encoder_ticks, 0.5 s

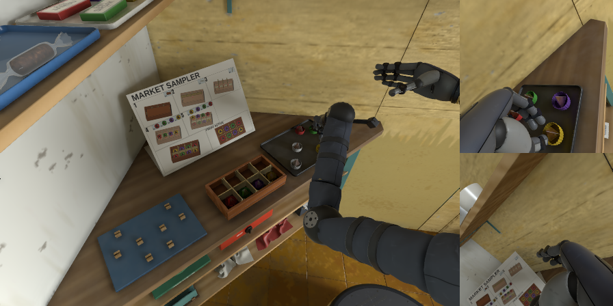R joints 70 27 -59 138 14 -90 145, 490 18 368, 52 83 -19, 85 -53 0, 96, tips 15 -12 123, 21 106 124, 4 106 125, -13 107 122, -28 104 102. L joints 48 11 -41 88 32 -79 8, 620 18 62, 6 3 -100, -82 57 -3, 14, tips 15 -32 125, 23 -61 125, 6 -61 126, -10 -40 66, -21 -39 60. Torso joints 658. Camera 125 591 693, 65 -26 -71, -41 -91 -3
2845,2356,1382,3613,2204,1019,3702,96,15,-12,123,21,106,124,4,106,125,-13,107,122,-28,104,102,2591,2176,1582,3044,2409,1154,2135,14,15,-32,125,23,-61,125,6,-61,126,-10,-40,66,-21,-39,60,658

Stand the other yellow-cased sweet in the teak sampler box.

2845,2356,1382,3613,2204,1020,3702,96,15,-12,123,21,106,124,4,106,125,-13,107,122,-28,104,102,2585,2175,1582,3037,2413,1172,2122,14,15,-32,125,23,-61,125,6,-61,126,-10,-40,66,-21,-39,60,658
